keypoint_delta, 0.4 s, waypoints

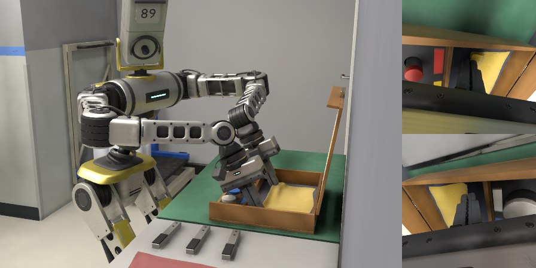R 139 459 1047, 44 88 -14, -84 47 28, 2. L 205 459 1239, 44 88 -15, 84 -47 -28, 2. Base. Camera 485, 0 25 97, 100 0 0

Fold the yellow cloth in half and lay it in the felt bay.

R502499499509494497483508505 L500499500508496497492506503 B500500500
